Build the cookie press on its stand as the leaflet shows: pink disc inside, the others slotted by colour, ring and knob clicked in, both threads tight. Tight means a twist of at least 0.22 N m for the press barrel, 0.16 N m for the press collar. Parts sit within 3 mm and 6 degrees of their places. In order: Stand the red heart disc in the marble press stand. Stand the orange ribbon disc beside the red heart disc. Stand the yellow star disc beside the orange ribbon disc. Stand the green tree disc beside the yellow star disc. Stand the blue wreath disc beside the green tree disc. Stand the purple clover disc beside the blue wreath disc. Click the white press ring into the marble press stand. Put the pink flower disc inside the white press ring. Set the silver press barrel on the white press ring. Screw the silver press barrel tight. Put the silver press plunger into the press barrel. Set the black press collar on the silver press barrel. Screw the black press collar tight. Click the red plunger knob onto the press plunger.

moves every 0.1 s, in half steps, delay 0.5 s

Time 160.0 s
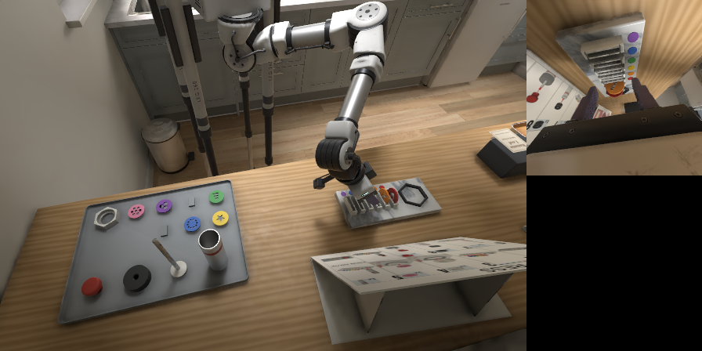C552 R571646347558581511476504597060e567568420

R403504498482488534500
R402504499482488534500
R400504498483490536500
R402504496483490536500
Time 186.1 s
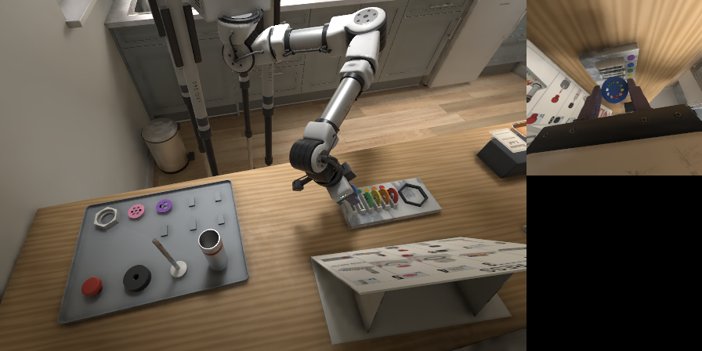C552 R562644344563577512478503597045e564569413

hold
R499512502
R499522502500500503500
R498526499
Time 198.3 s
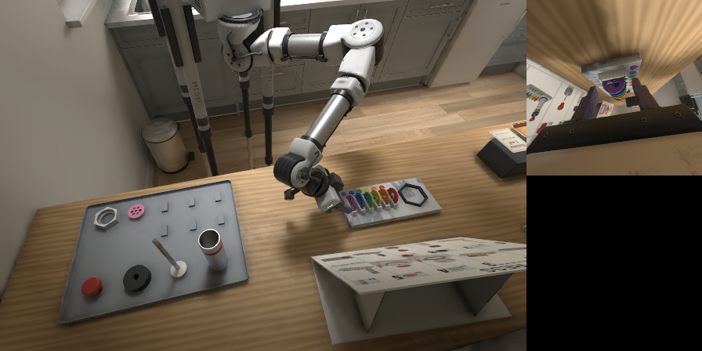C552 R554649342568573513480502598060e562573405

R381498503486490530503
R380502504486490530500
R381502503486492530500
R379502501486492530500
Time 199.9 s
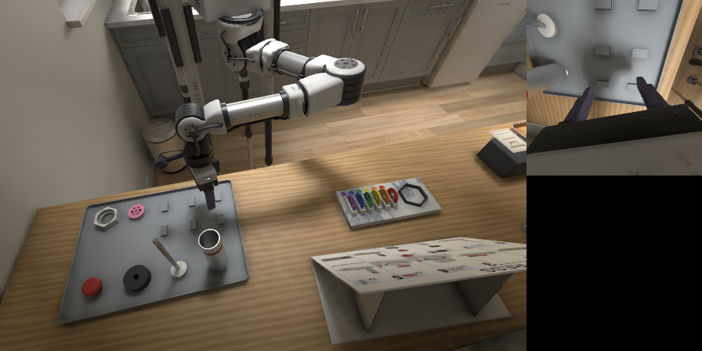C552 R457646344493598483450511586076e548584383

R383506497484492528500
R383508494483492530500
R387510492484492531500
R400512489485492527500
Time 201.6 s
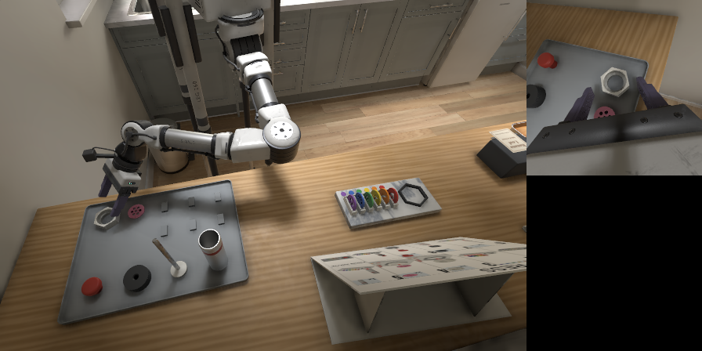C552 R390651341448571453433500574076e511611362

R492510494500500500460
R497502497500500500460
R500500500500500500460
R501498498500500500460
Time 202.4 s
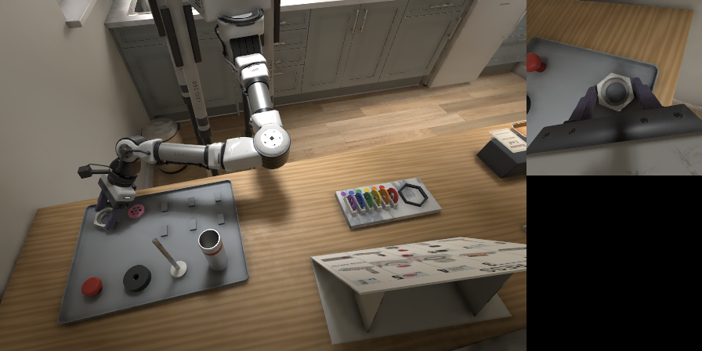C552 R385660336448571452432500573058e506616362

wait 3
R504480498
R514460493500496500500
R542444478500484500500
R571440465500474500500
R596448465500470500500e561470514
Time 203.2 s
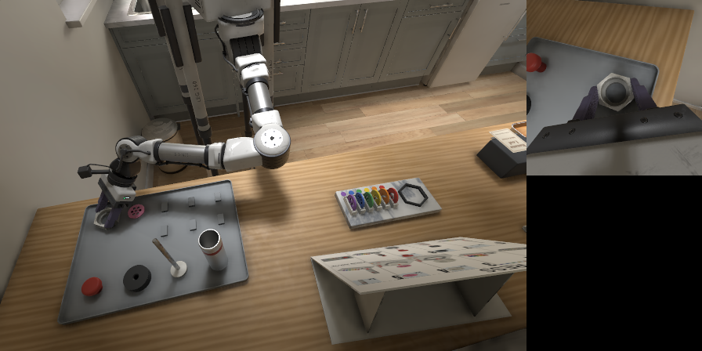C552 R385660335448571452432500573057e506616362

R608458473500468500500e569474521
R616468479500468500500
R619474485500468500500
R621480489498468499500
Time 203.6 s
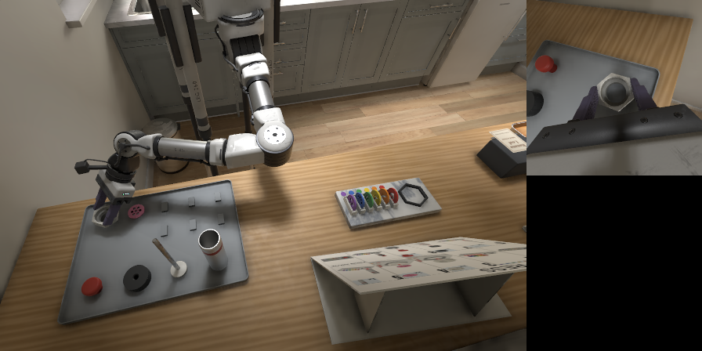C552 R388653333451571450429500570057e508613362

R621482492498468499500
R623484496501468498500
R623488498501468498500e569490552
R622490500500468500500e569490557
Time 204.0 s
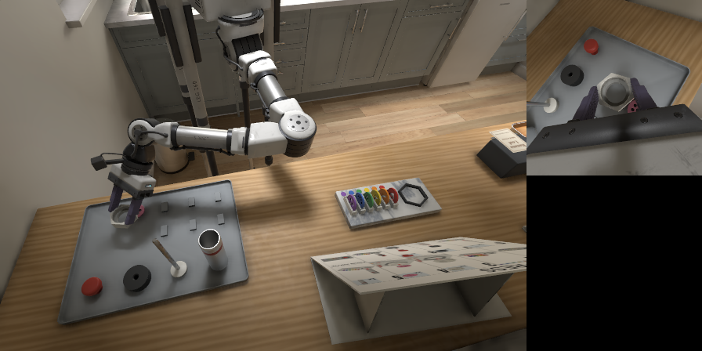C552 R410643327462571440415500553057e522608366

R624492501500466500500
R622492503500468500500
R624492504501468498500
R623492506500468500500
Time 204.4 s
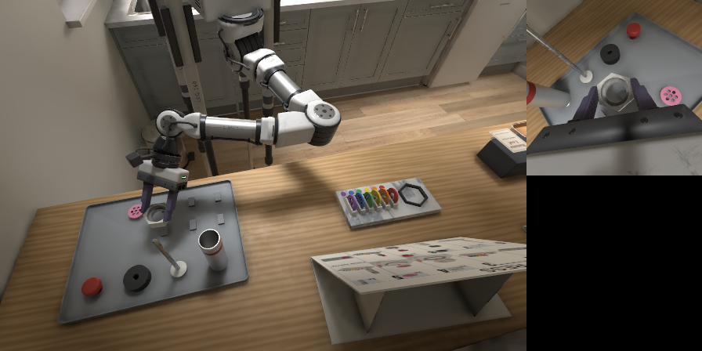C552 R435639326477571433406500533057e538607375

R624494507500468500500
R623496508500468500500
R622496510501468498500
R622498510501468498500e537494578
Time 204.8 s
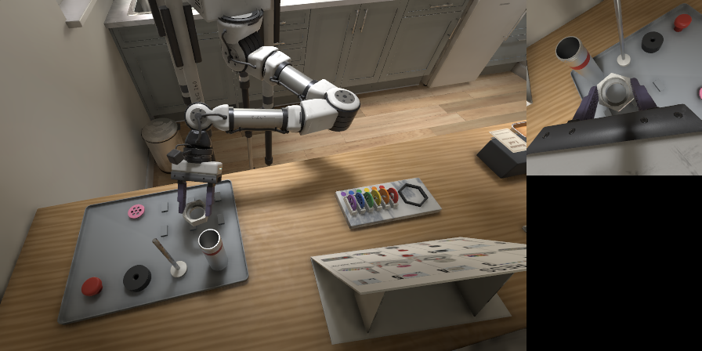C552 R460637326492571430401500511057e552606388

R622498513500468500500e533492579
R622498513500468500500
R621498514500468500500
R622498516500468497500
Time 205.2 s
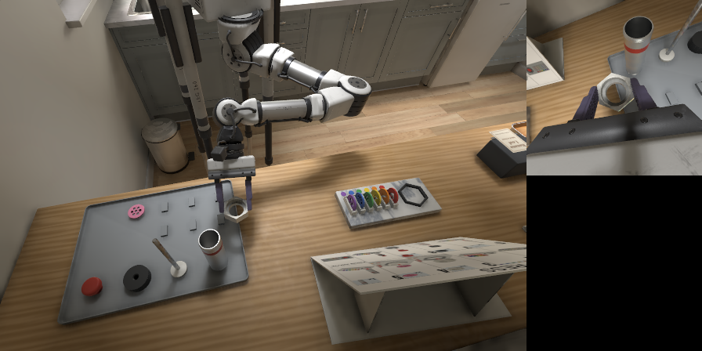C552 R486636327508571430401499488057e563607405

R621502517500468497500
R622502518500468500500
R621502520500468500500
R620504521500468500500
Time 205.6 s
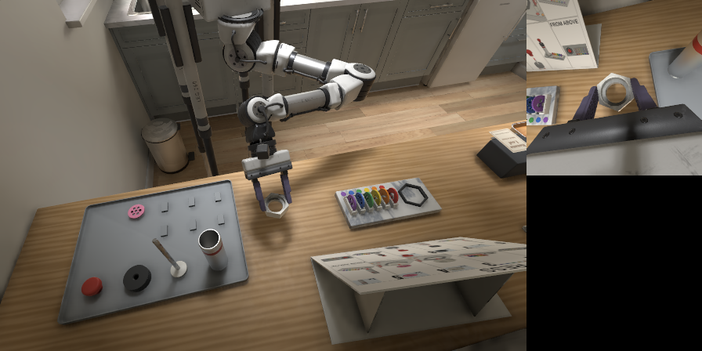C552 R511636330524571434406499466057e570606421

R619504523500470500500
R619506523500470500500e503496549
R619506526500468500500
R618508530500468500500
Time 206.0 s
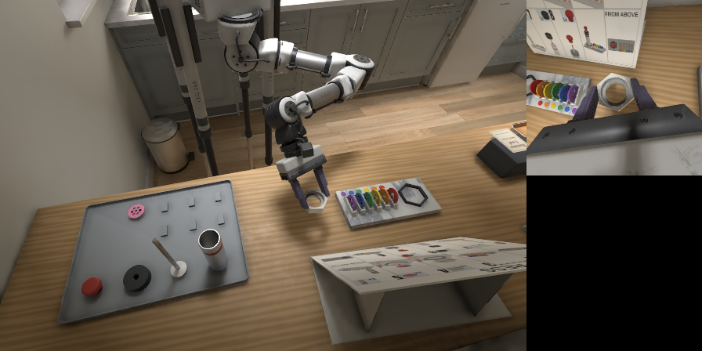C552 R536636333538571441416500446057e573606435

R615510533500468500500
R614514538501468498500
R609516541501468498500
R597520546498470499500
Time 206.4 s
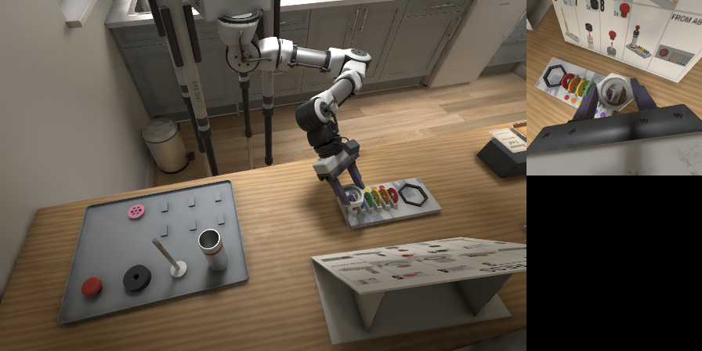C552 R561637338550571450430500429057e574607446

R580522548498474499500
R555520540500482500500
R534512528500488500500
R515506513500492500500
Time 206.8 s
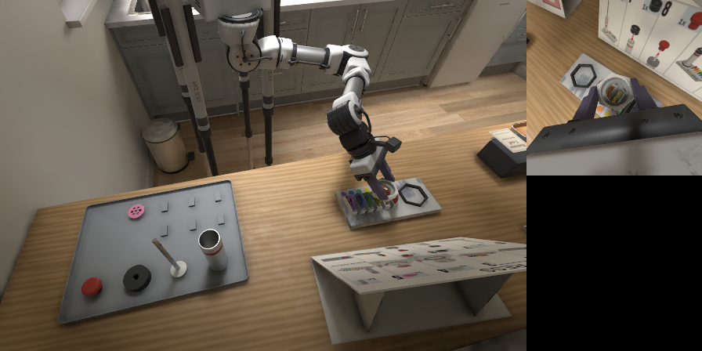C552 R585639344560571463448500415057e574607453

R506502505
hold
hold
R514502493500502500500
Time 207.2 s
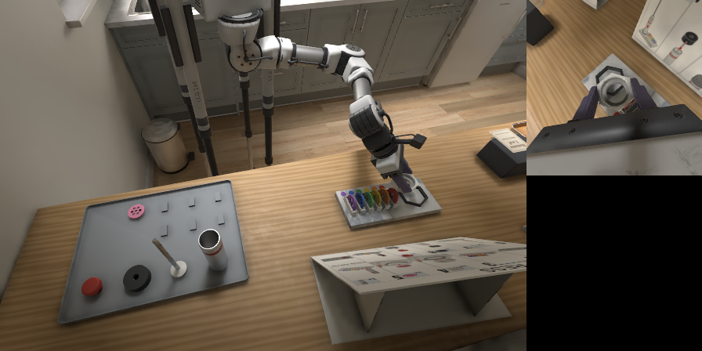C552 R602643353566571475464500407057e573609458

R531506487
R540522484
R538536485
R526542490
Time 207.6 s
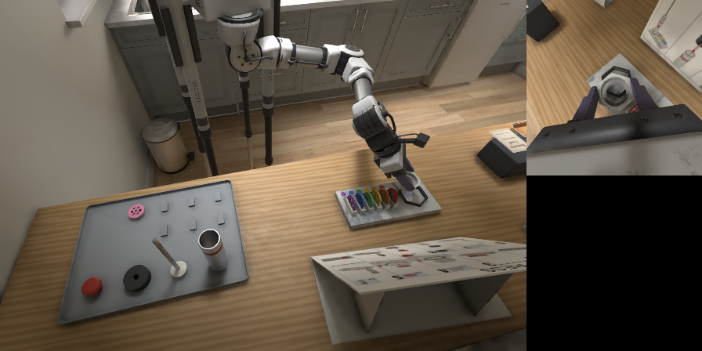C552 R604644355567571477468500405057e573610459

R514538496
R504532498
R500524500
R500512500
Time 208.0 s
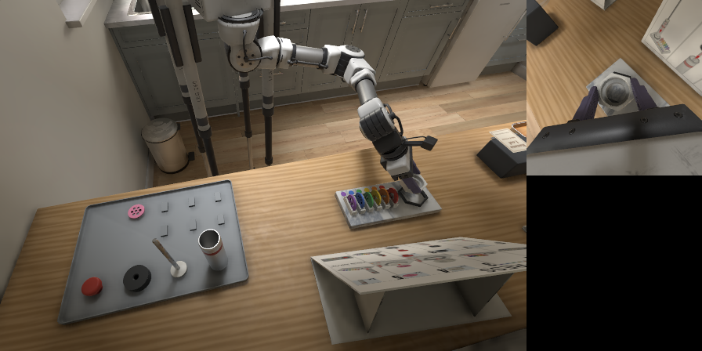C552 R610646353566571477467500406057e573610457

R500504500502500501500
hold
hold
R500510500
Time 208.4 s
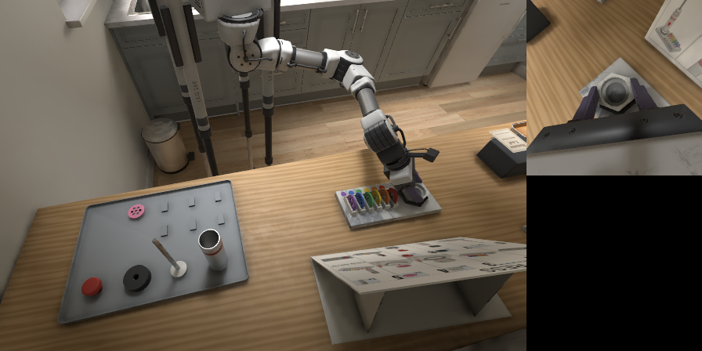C552 R613654352566571477467500406057e572614456

R500514500
R500520500502500504500e500500500
R500526500
R500532500503500505500
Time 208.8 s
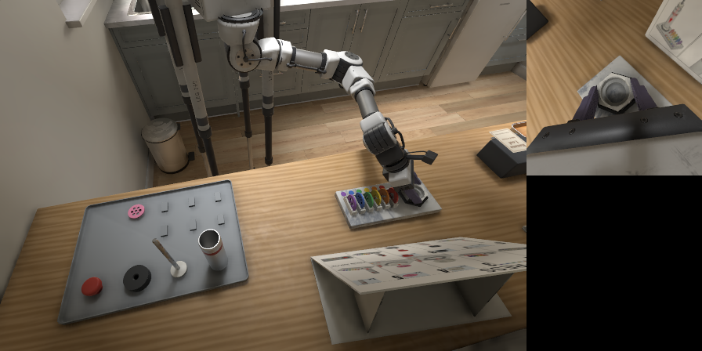C552 R613655352566571477467500406057e572615456

R500536500
R500536500
R500534500
R500528500
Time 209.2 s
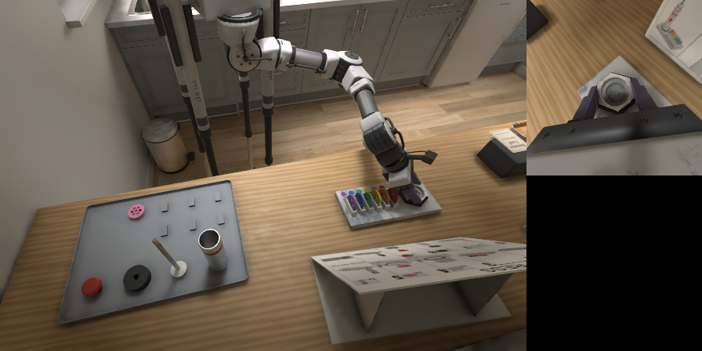C552 R613655352566571477467500406057e572614456

R500520500502500504500
R500512500
R500504500502500501500
R500500500
R500496500
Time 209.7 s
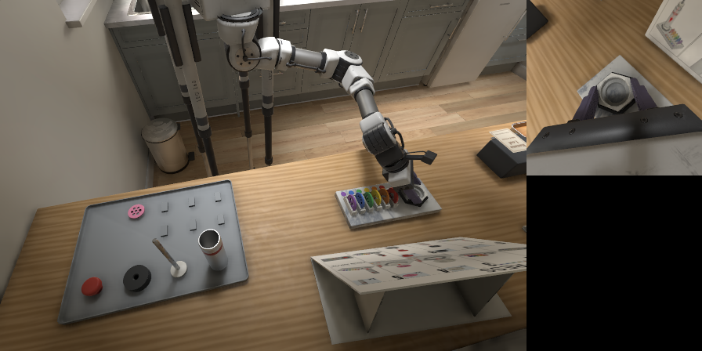C552 R613655352567571477467500406057e572614456

R500494500
hold
hold
R500496500
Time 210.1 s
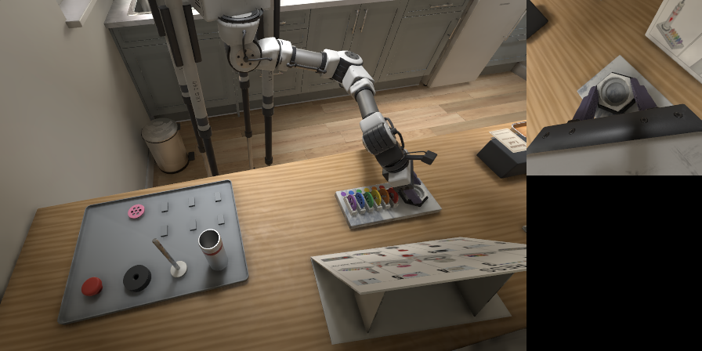C552 R613655352566571477467500406057e572614456

R500500500500500500513
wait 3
R497498500
R490482500500502500500
R480464496500506500500
R457452480500516500500
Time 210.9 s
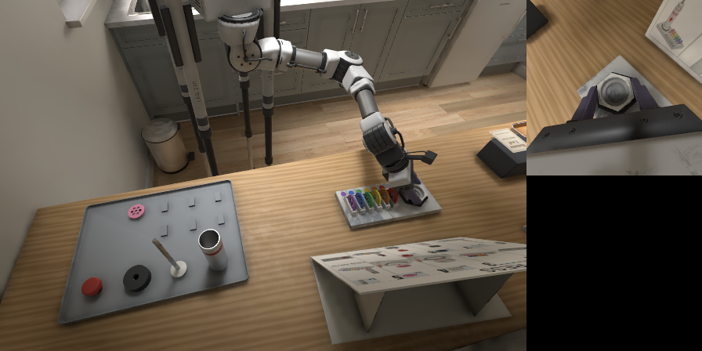C552 R613655352566571477467500406066e572614456

R435448462502528501500
R413454454502536501500
R402466458500540500500
R392476465500540500500e503484500
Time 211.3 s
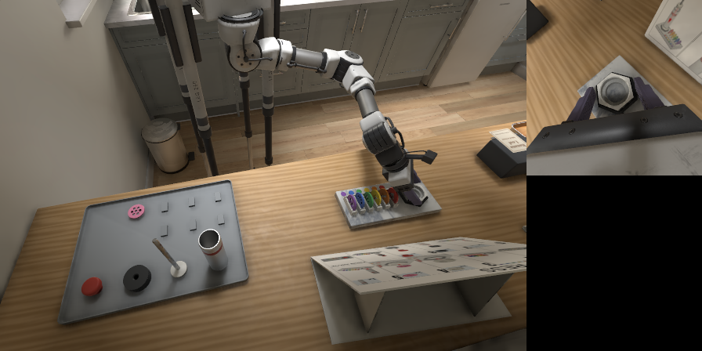C552 R612654352566571476466500406070e572613456

R389480471500540500497
R385486472500540500500
R384490477502540501500
R384494480502540501500
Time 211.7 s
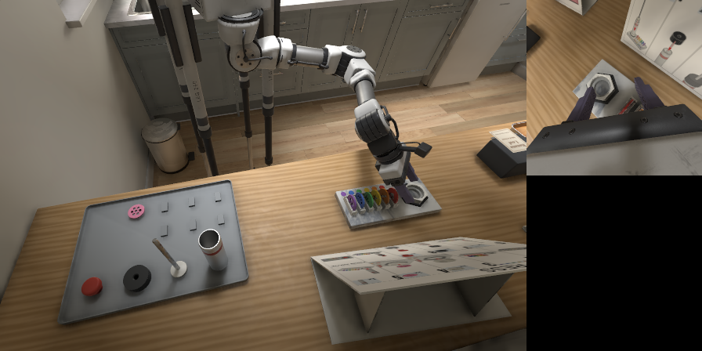C552 R600644346561571466451500413070e573609456

R383494481500538500500
R382498483500538500500
R382498485502540501500e502496476
R382500488502540501500e503492474
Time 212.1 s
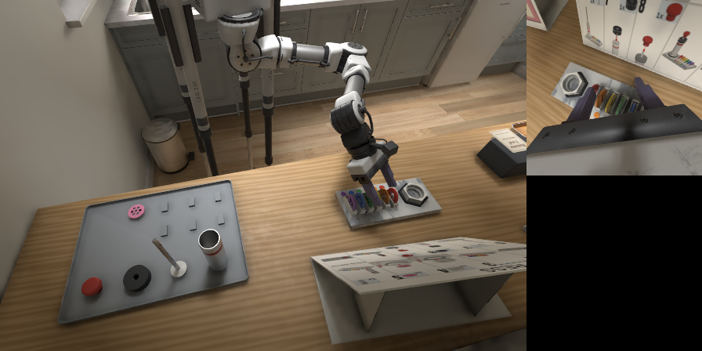C552 R577639339549571450428501430070e574607455

R381502490500540500497e501494467
R380504491500540500500
R380504491502540501496
R380504494502540501500
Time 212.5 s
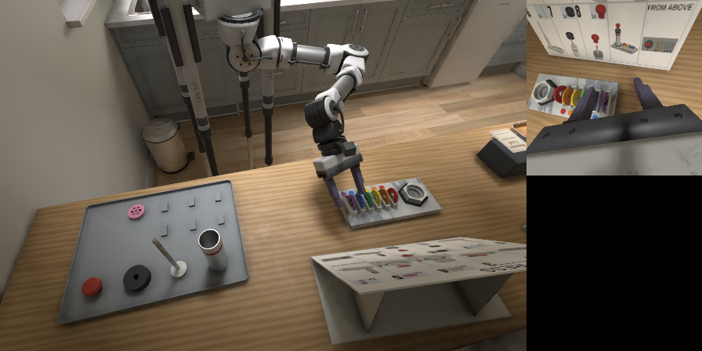C552 R553638335534571439412501453067e574607452

R382504495502538501496
R380506497502538501500
R380506497500540500500e488500433
R381508500499540502500e484496432
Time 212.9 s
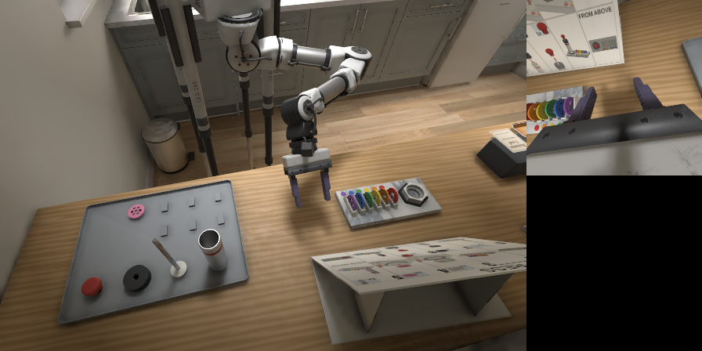C552 R528638333515572432402502480067e574606445

R379508501499540502500e482500431
R381508503502540501500
R382510504502540501500
R382510504500540500500
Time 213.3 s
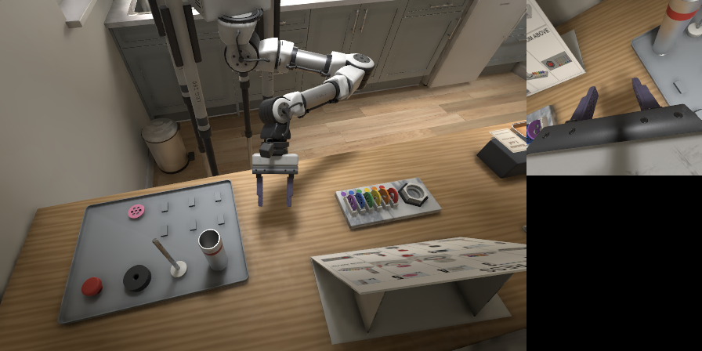C552 R504639332496573431400501507061e573606433

R381512508500540500500
R383512509500538500500
R383512512502538501500
R384514515502540501500e450498425
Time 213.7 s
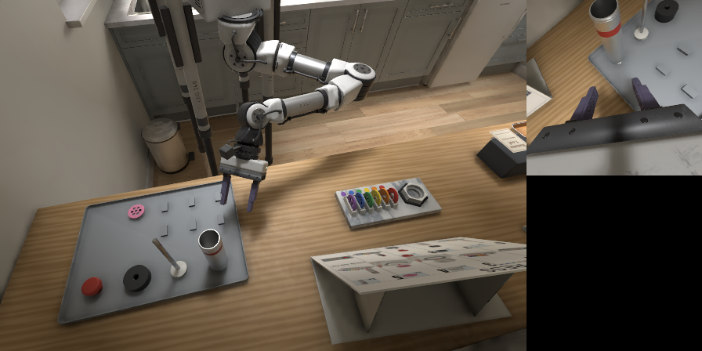C552 R479641332477573435406501535061e569606418

R384516518502540501500e446496427
R388518522500540500500
R392520527500538500500
R403520529500534500500
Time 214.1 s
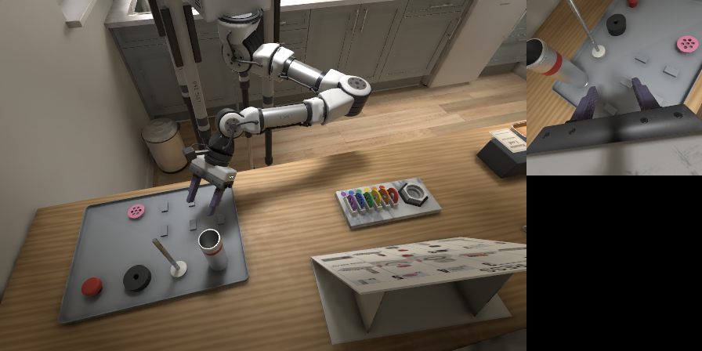C552 R454643334460573444420501560061e561607401

R419520532502530501500
R441516527500524503500
R461512519499516502500
R481506510500508500500
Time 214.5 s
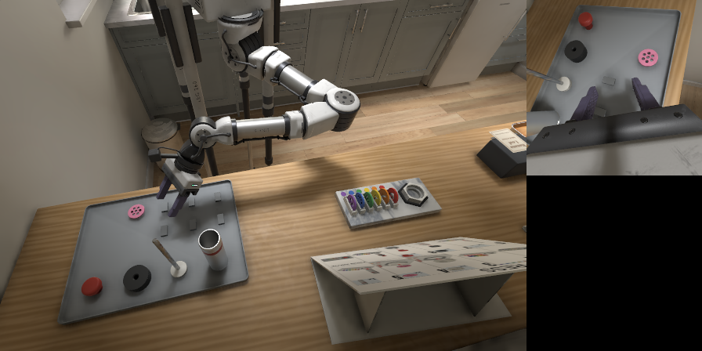C552 R430647337446573459440500580061e550607386

hold
hold
R493510496
R482524493
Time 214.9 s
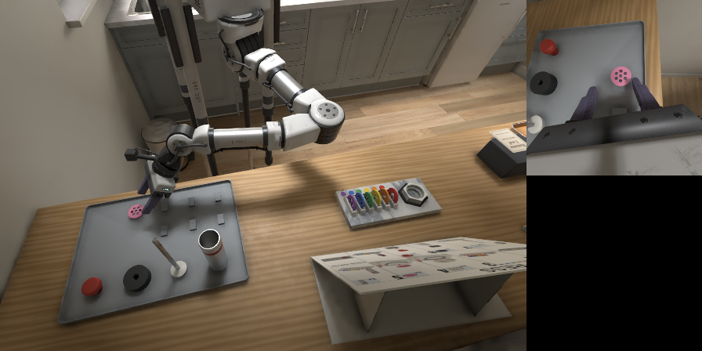C552 R413651343438573472458500591061e539609376

R473536488
R472538487
R475530490
R482520493500498500460
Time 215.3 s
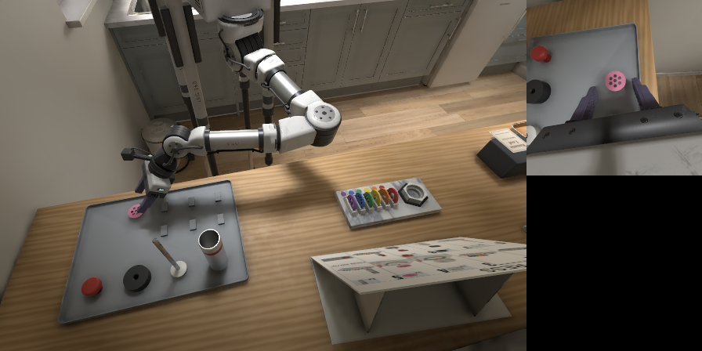C552 R411651345437573474462500592061e537609375

R491510495500500500460
R497504497500500500460
R500500500
R500500500500500500460
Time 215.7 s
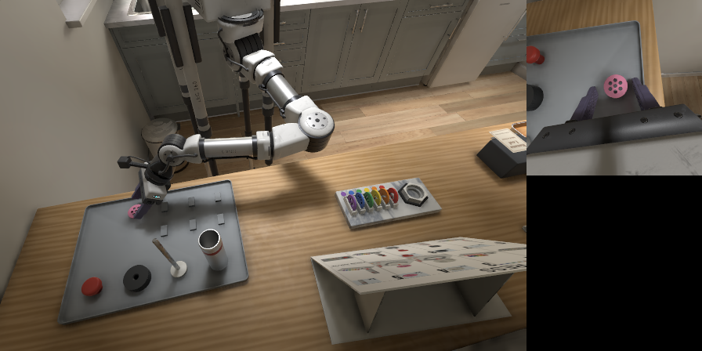C552 R406658342437573474462500592061e533613373

R500500500500500500490
R500500500500500500490
R500500500500500500490
hold
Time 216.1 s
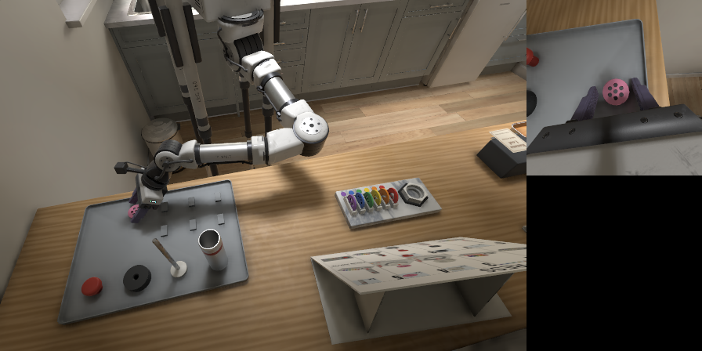C552 R404660341437573474461500592053e530615372

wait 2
R504480498
R511460493500496500500
R536444478500484500500
R565440463500472500500e545468521
R589446462500466500500e557470534
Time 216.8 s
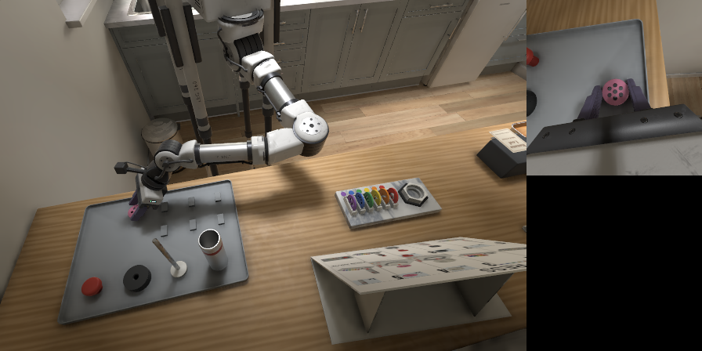C552 R404660341437573474461500592045e530615372

R602458471500466500500e567478548
R610468480500466500500e569484557
R615474484498466499500
R615478486498466499500
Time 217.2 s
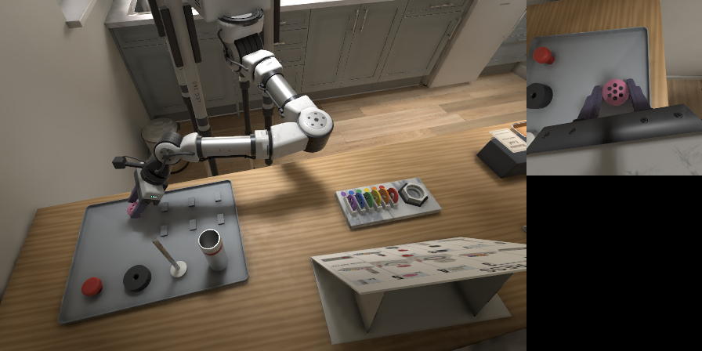C552 R409652338439573469455500589045e533611372

R617482491500466500500
R617486493500466500500
R618486496500466500500
R618488499500466500500
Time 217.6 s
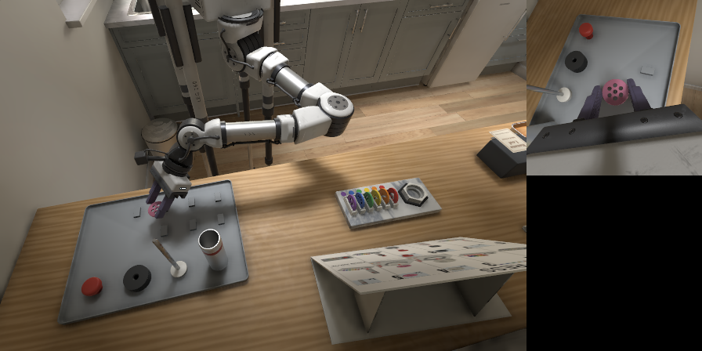C552 R430644333448573455434500575045e546607382

R619490500501466498500e543488583
R618492502501466498500e538488583
R618494505501466498500e530490582
R618494505500464500500
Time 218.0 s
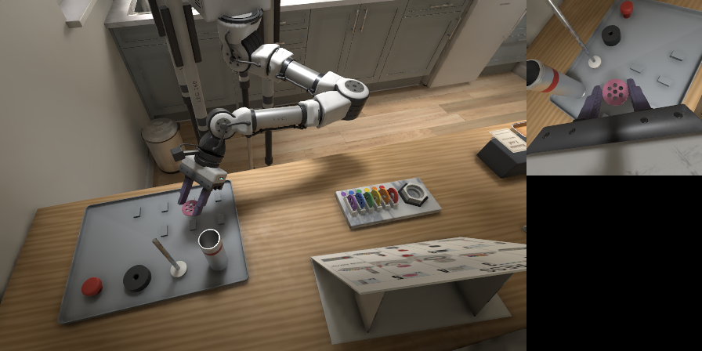C552 R454640331460573444418500558045e559606397

R620496506500466500500
R620496506500466500500
R620496509500466500500
R619498510500466500500
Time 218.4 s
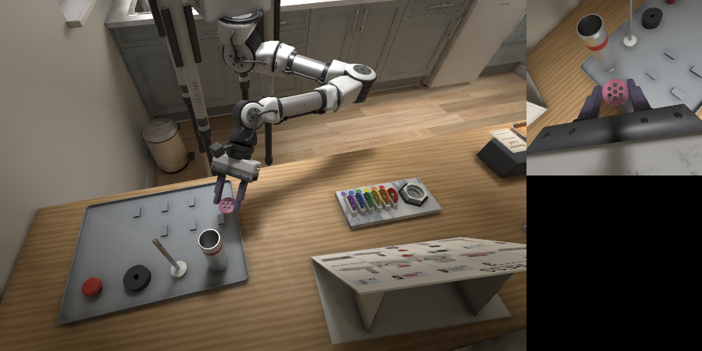C552 R479638331475573436407500536045e569604415

R619498513500466500500e504496571
R619500513501466498500e503494565
R618500515501466498500e500496557
R619502516500466500500e497500554
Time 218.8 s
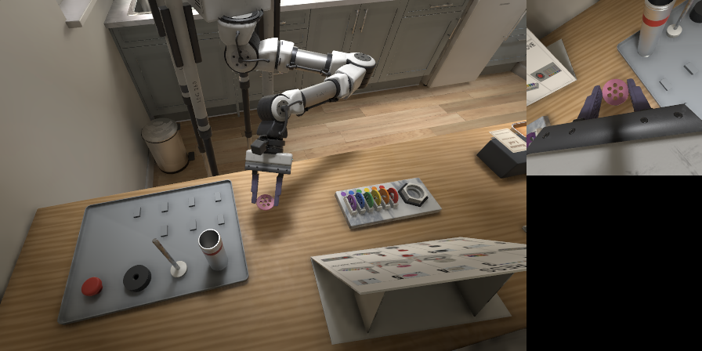C552 R504637332491573432401500512045e573604433

R618504517498466499500
R618504520498464499500
R617504522500464500500
R619504523500466500500
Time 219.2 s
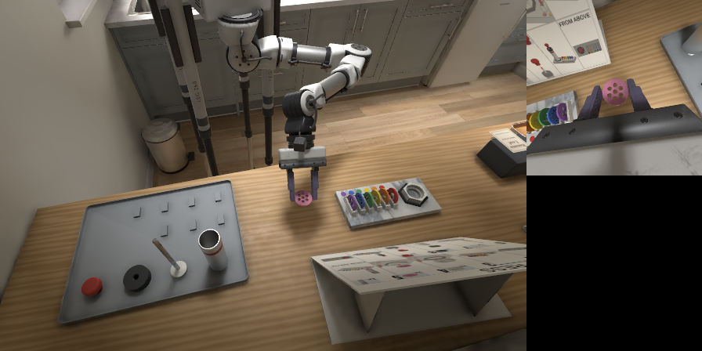C552 R528636335508573432401500488045e574604448

R617506525501466498500
R616510529501466498500e495498525
R614512532500466500500e495498522
R611514538500466500500
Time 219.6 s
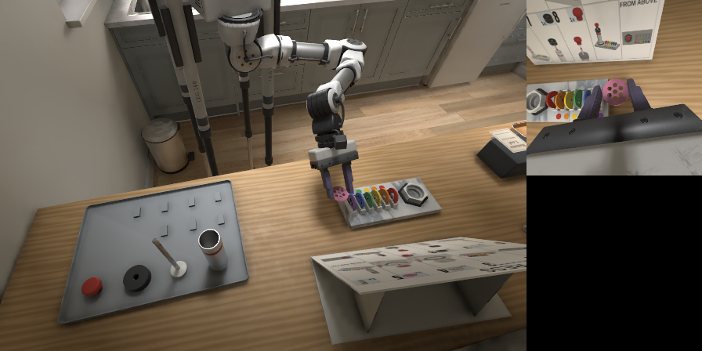C552 R553637339524573436407500464045e573605459

R608516543500466500500
R592520545500468500500
R575522547500472497500
R551520539501478498500
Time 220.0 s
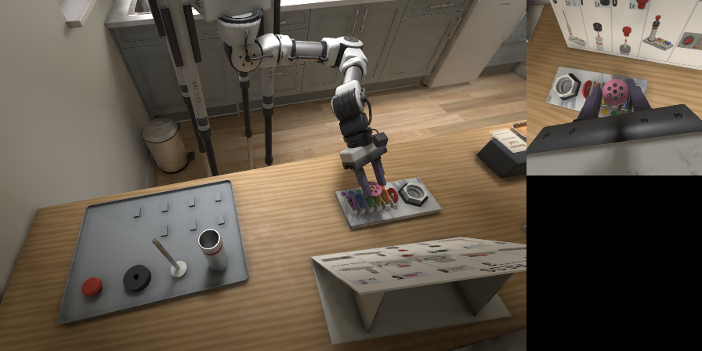C552 R577639344539573444418500443045e572606465

R534516528500486500500
R517508514500492500500
hold
hold
